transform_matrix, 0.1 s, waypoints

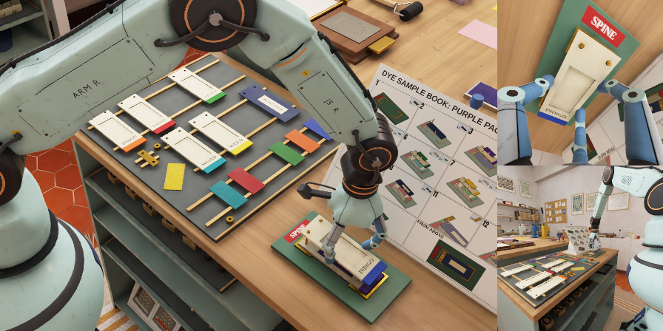R 441 -331 53, 3 0 -100, 100 3 3, 64, tips 0 -51 147, 29 18 147, -30 18 147. Base. Camera -174 -639 880, 53 48 -70, 70 -72 3
matrix: -0.026 0.999 0.026 0.441 1.000 0.026 0.005 -0.331 0.004 0.026 -1.000 0.053; gripper: 0.064; thumb: 0.000 -0.051 0.147; index: 0.029 0.018 0.147; middle: -0.030 0.018 0.147
base: 0.000 0.000 0.000

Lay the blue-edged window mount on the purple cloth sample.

matrix: -0.009 1.000 0.027 0.441 1.000 0.009 0.003 -0.331 0.003 0.027 -1.000 0.039; gripper: 0.050; thumb: 0.000 -0.040 0.146; index: 0.028 0.010 0.146; middle: -0.030 0.012 0.146
